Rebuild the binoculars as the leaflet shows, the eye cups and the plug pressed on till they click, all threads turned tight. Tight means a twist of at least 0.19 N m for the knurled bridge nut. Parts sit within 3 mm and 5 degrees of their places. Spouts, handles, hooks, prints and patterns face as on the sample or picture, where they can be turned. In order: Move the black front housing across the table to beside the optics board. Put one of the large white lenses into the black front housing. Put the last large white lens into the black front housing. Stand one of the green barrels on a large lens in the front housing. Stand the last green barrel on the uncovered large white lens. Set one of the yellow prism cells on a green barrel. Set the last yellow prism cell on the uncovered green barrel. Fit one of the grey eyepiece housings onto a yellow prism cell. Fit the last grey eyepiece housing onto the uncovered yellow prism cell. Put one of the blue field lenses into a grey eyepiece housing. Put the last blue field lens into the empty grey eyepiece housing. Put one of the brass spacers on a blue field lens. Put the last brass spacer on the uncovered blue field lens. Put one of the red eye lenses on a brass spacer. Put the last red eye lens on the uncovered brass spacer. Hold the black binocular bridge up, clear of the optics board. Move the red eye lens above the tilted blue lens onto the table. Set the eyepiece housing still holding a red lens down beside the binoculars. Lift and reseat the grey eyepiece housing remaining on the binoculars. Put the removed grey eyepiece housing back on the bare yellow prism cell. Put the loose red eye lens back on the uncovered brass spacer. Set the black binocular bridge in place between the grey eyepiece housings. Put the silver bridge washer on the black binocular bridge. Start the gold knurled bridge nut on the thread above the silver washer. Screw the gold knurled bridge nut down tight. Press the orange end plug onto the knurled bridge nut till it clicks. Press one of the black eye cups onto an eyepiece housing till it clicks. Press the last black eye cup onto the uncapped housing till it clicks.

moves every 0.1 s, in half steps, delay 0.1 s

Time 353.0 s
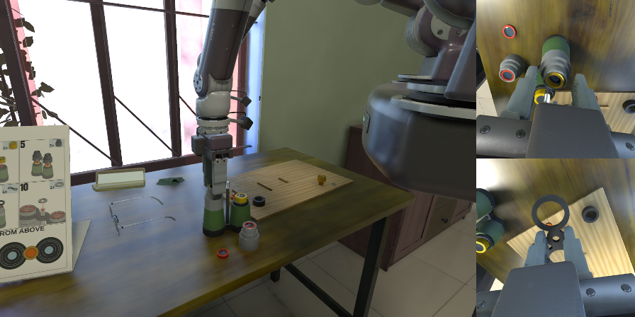C519 R484558430500600500472500596023e527449414 L487567390500600500455500589046e510451360

hold
hold
L501498499499500501460
L501498499499500501460
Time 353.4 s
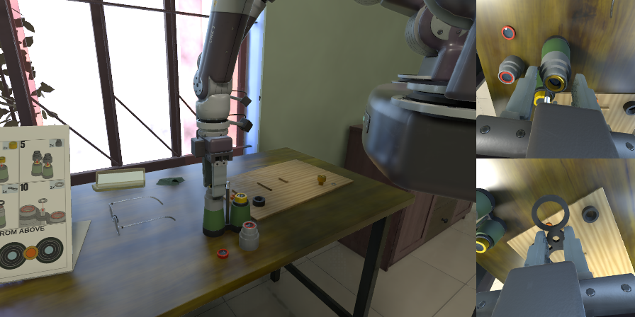C519 R484558430500600500472500596023e527449414 L487568389500600500455500589046e510452360

L503500500500500500465
hold
L501492499
L501482499
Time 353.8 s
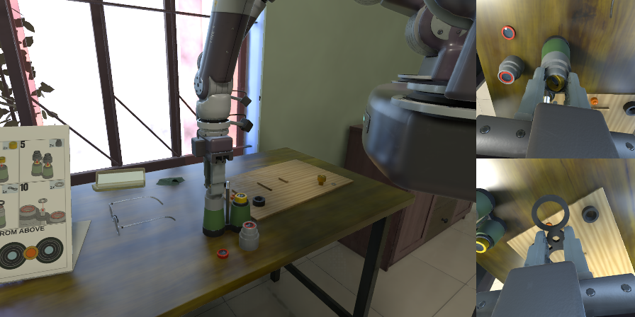C519 R484558430500600500472500596023e527449414 L487568390500600500455500589028e510452360

L501468499
L501456499
L501442499
L501434499
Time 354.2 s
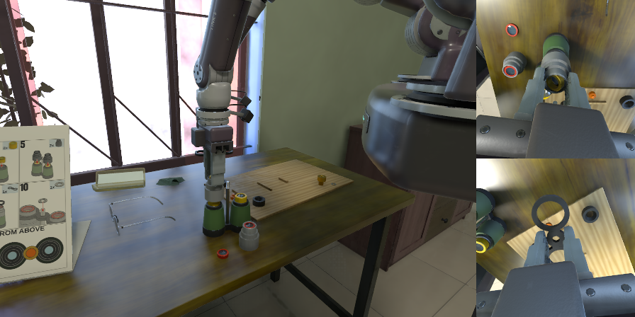C519 R484558430500600500472500596023e527449414 L487561390500600500455500589028e511447359

L511442502
L527458509
L536484511
L536506511
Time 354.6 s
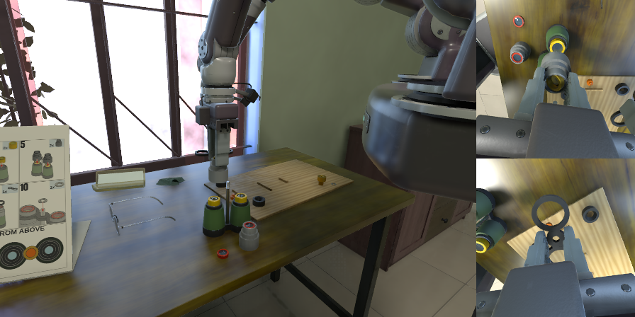C519 R484558430500600500472500596023e527449414 L491551391500600500455500589028e515439356

L526520507
L514522502
L504516498
hold
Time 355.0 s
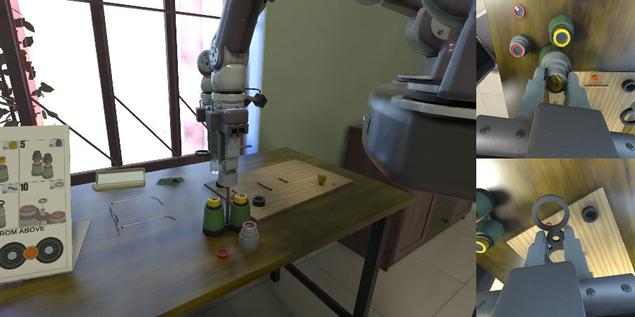C519 R484558430500600500472500596023e527449414 L495555392500600500455500589028e517441358

hold
L501498499
hold
L501502499
L501510499
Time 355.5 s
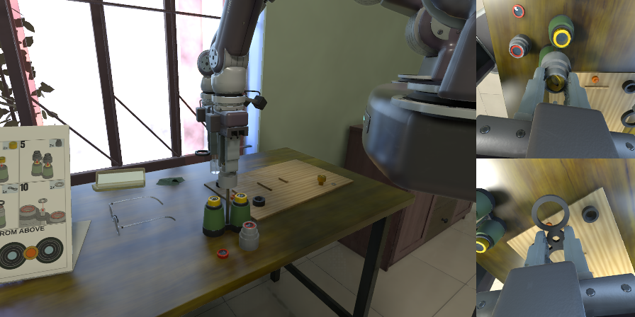C519 R484558430500600500472500596023e527449414 L495556392500600500455500589028e517441359

L500514497
L500516497
L501514499
L501510499
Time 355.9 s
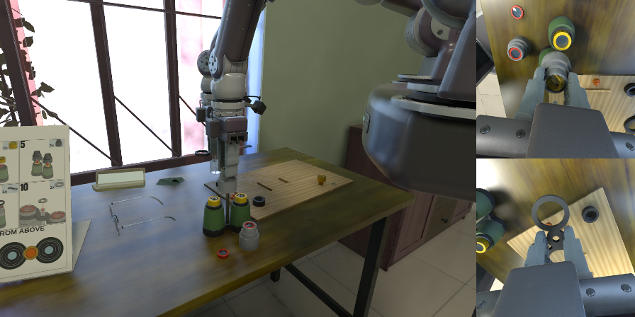C519 R484558430500600500472500596023e527449414 L495559392500600500455500589028e516443360

L501504499
L501504499
L501504499
L501504499
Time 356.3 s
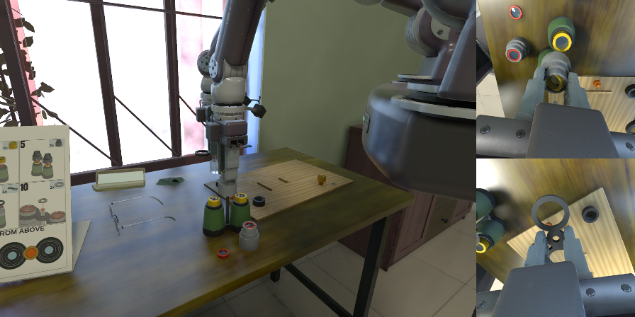C519 R484558430500600500472500596023e527449414 L495561392500600500455500589028e516445360

hold
hold
hold
L501494499
L501490499
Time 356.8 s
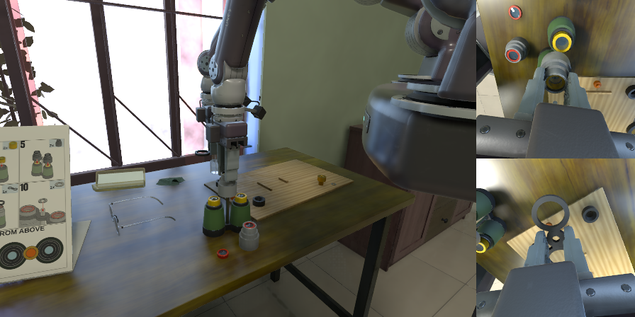C519 R484558430500600500472500596023e527449414 L495561392500600500455500589028e516445361

L501486499
L503480497
L501464499
L497450497
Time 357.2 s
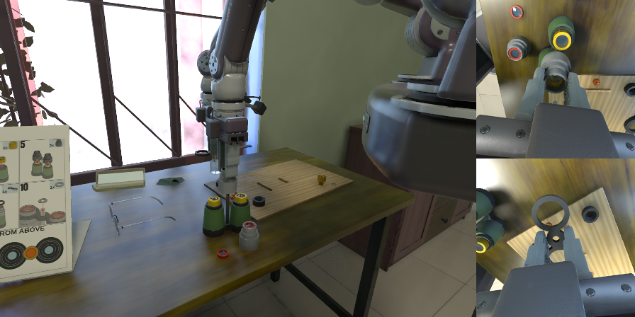C519 R484558430500600500472500596023e527449414 L495558392500600500455500589028e517444360

L483458492
L468474484
L463500485
L470520489
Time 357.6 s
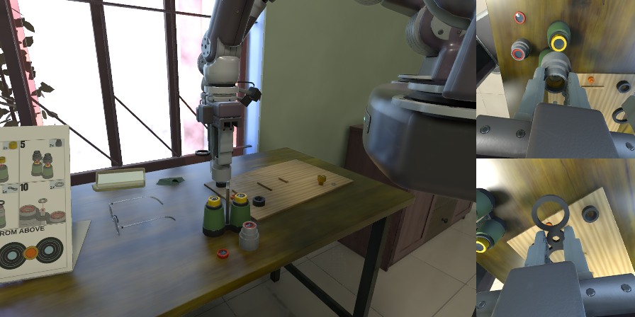C519 R484558430500600500472500596023e527449414 L490551391500600500455500589028e516438356

L483540492
L494550497
L501542499
L501526499
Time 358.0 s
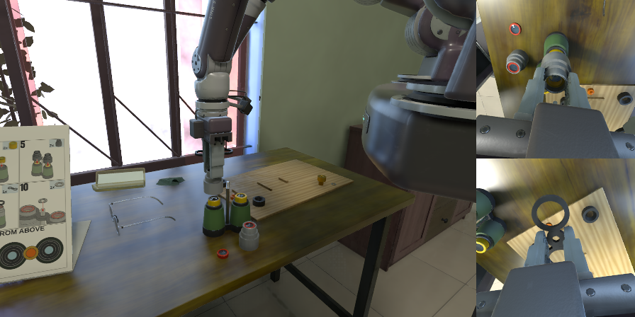C519 R484558430500600500472500596023e527449414 L487560390500600500455501589028e512444358

hold
L501502499
hold
hold
L501508499
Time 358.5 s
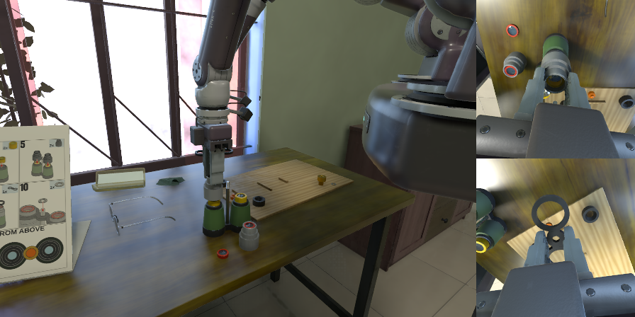C519 R484558430500600500472500596023e527449414 L487562390500600500455500589028e511447359

L504516498
L504522498
L501520499
L501518499
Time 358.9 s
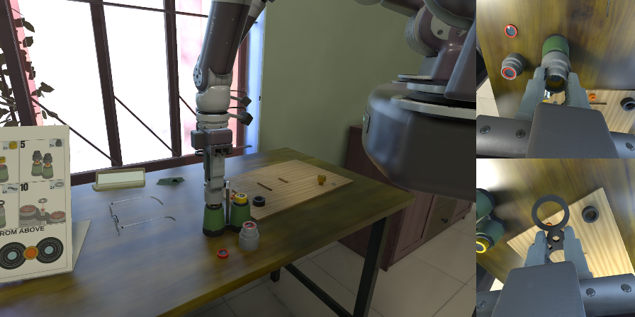C519 R484558430500600500472500596023e527449414 L487565390500600500455500589028e511449359

L501512499500500500513
L501508499
hold
hold
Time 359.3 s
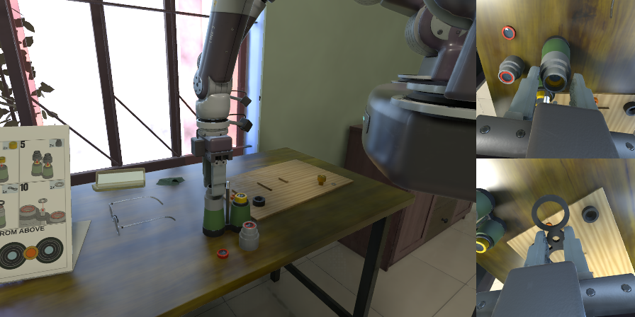C519 R484558430500600500472500596023e527449414 L487568390500600500455501589041e510452360

L501496499
L503488497
L504476496
L512464492500502500500
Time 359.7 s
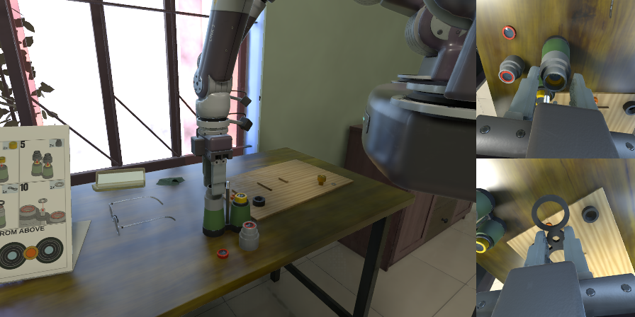C519 R484558430500600500472500596023e527449414 L487567390500600500455500589041e510451360

L525458485500508500500
L544462473500516500500
L561476463500522500500
L569504457500526500500
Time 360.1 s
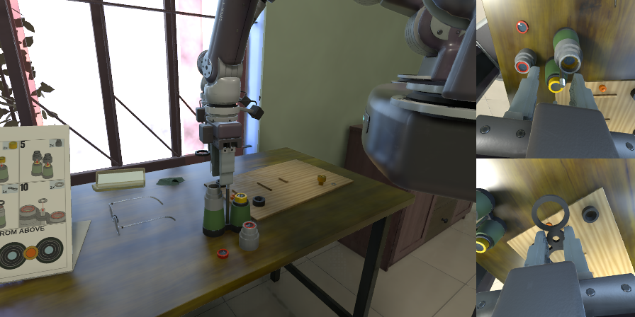C519 R484558430500600500472500596023e527449414 L494560386500600500462500593041e514443357

L566530458500524500504
L554554465499520499500
L540566474499514499500
L525566485500508500500
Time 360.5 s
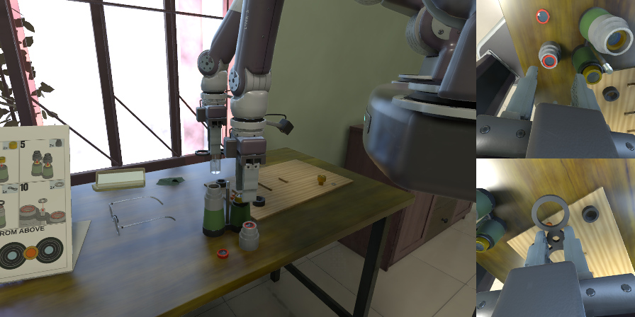C519 R484558430500600500472500596023e527449414 L506567378500600500478500598045e519443358

L512554492
L503536497
L503524497
hold
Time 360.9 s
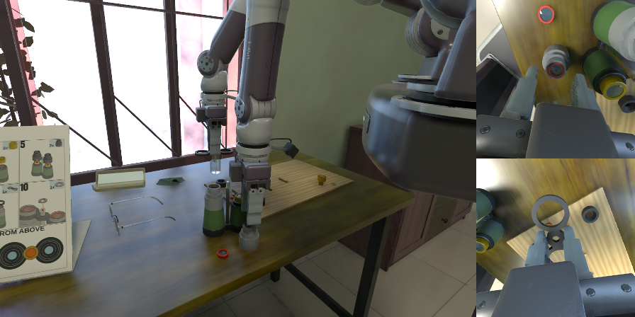C519 R484558430500600500472500596023e527449414 L508578377500600500480500598045e518453362

hold
L501498499
hold
L500500497
L499506499
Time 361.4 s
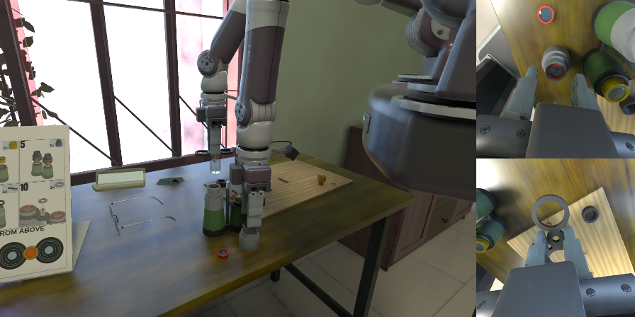C519 R484558430500600500472500596023e527449414 L508579377500600500480500598045e518454362

L500514500
L500522500
L501528499
L501522499
